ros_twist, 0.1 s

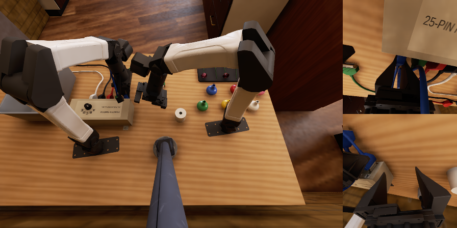R 231 38 868, -17 36 -92, -23 -92 -31, 75. L 276 148 839, -2 -1 -100, 14 99 -1, 15. Camera -102 -9 1421, 39 -6 -92, -16 -99 0

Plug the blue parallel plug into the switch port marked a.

right_twist: {linear: {x: 0.000, y: 0.000, z: 0.000}, angular: {x: 0.00, y: 0.00, z: 0.00}}
right_gripper: {position: 0.075}
left_twist: {linear: {x: -0.001, y: -0.004, z: 0.017}, angular: {x: 0.00, y: 0.00, z: 0.00}}
left_gripper: {position: 0.005}
